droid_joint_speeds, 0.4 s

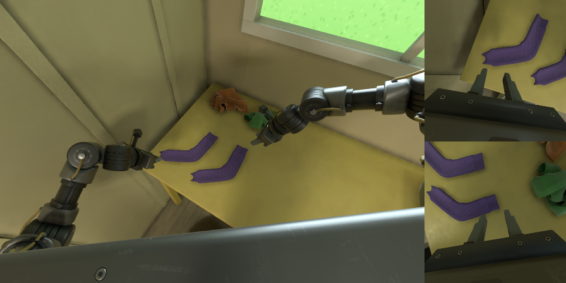R joints 80 45 -116 104 -34 -16 91, 521 -235 931, 27 32 -91, 76 -65 -1, 39. L joints 16 25 -19 109 -77 -57 76, 490 197 907, 44 -26 -86, -50 -87 0, 36. Torso joints 888. Base. Head -6 57. Camera 119 -7 1570, 54 -5 -84, -10 -100 0

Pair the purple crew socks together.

[-0.09, -0.51, 0.07, -0.42, -0.11, 0.02, 0.22, 0.65, 0.17, -0.03, -0.29, -0.33, 0.32, 0.00, -0.18, 0.67, 0.002, 0.000, 0.000, 0.000, 0.00, 0.00]
